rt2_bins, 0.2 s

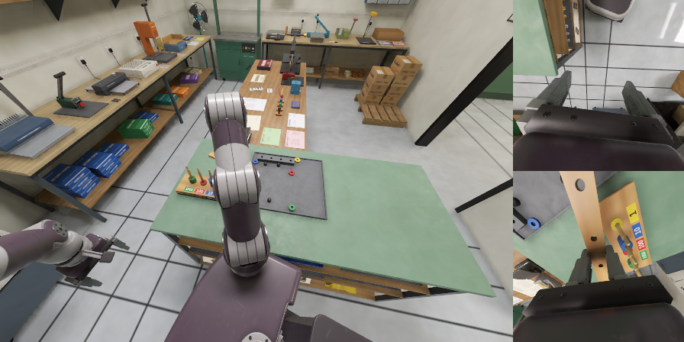R 345 -535 195, 13 0 -99, 8 100 1, 29. L 435 13 212, 0 0 -100, -11 99 0, 94. Base. Head -65 50. Camera -25 -72 802, 27 -58 -77, -90 -43 0

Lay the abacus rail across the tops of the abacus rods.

0 159 138 137 126 126 155 254 128 128 128 128 128 128 0 128 128 128 128 128
